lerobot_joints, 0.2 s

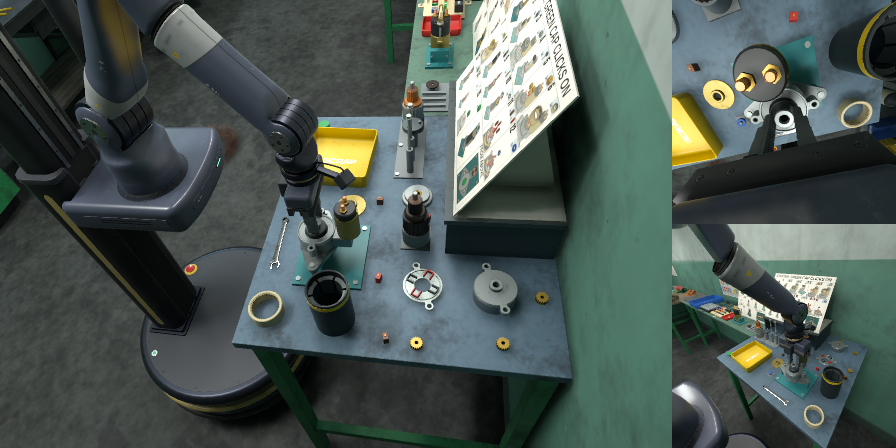R joints 15 37 96 -1 48 -16, 466 -113 119, -1 -1 -100, 1 -100 1, 28. Torso joints 529. Base. Camera 705 -661 793, -22 61 -76, 97 17 -14
{"j1.pos": 15.4, "j2.pos": 37.2, "j3.pos": 95.6, "j4.pos": -0.6, "j5.pos": 47.7, "j6.pos": -15.7, "grip.pos": 25, "t1.pos": 529.2, "forward.pos": 0.0, "left.pos": 0.0, "turn_left.pos": 0.0}

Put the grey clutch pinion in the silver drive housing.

{"j1.pos": 15.4, "j2.pos": 39.0, "j3.pos": 96.1, "j4.pos": -0.7, "j5.pos": 45.3, "j6.pos": -15.7, "grip.pos": 20, "t1.pos": 529.4, "forward.pos": 0.0, "left.pos": -0.1, "turn_left.pos": 0.0}
